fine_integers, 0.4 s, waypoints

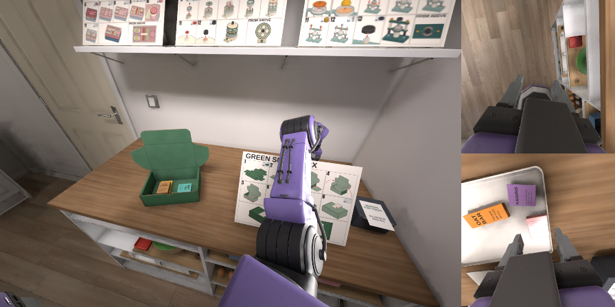R 79 -819 71, -1 1 -100, -94 -34 0, 66. L 484 113 166, 34 0 -94, -1 -100 0, 60. Base. Head -59 36. Camera 95 -74 618, 42 -69 -59, -86 -52 0
7856,-81890,7147,-25744,17981,147,6557,48416,11299,16592,30921,-140,5484,6011,0,0,0,-10284,6295

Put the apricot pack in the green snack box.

7854,-82044,2877,-25812,17926,-8,6557,48422,11244,16601,30933,-145,5488,6011,4,2,-2,-10279,6296
